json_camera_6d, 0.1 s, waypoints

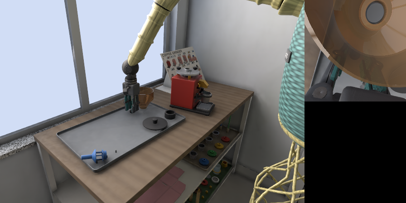R -115 34 1142, -1 91 42, 82 25 -51, 36. Base. Camera 1327, 1 -91 -42
{"arm": {"position": [-0.115, 0.034, 1.142], "rotation": [0.568, -0.342, 0.749, 0.823, 0.248, -0.511], "gripper": 0.036}, "base": [0.000, 0.000, 0.000]}

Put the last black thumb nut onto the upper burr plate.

{"arm": {"position": [-0.115, 0.039, 1.145], "rotation": [0.567, -0.347, 0.747, 0.824, 0.245, -0.511], "gripper": 0.036}, "base": [0.000, 0.000, 0.001]}
